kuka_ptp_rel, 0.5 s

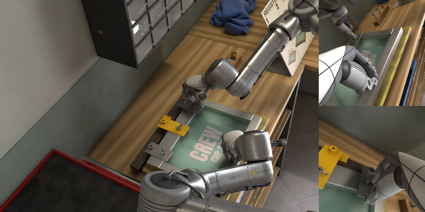R joints 74 64 -89 119 41 -74 103, 654 -244 880, 1 0 -100, 95 -32 1, 0, tips 18 39 122, 19 61 122, 7 48 70, -11 45 62. L joints 93 33 -107 135 29 -63 102, 435 -84 878, 1 -1 -100, -75 67 -1, 0, tips 18 -46 132, 24 -57 134, 6 -57 134, -11 -61 131. Torso joints 662. Base. Camera 222 631 1926, 38 -57 -73, -88 -45 -11

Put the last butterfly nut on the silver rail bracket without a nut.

R: PTP_REL {A1 0.55, A2 0.44, A3 0.48, A4 0.70, A5 0.77, A6 -0.59, A7 -0.25}
L: PTP_REL {A1 0.00, A2 -0.04, A3 -0.01, A4 0.19, A5 -0.13, A6 -0.24, A7 0.14}
L: SET_thumb({thumb_x -1.0, thumb_y 5.4, thumb_z 2.2})
L: SET_index({index_x 0.2, index_y -2.3, index_z 0.8})
L: SET_middle({middle_x 0.0, middle_y -0.8, middle_z 0.9})
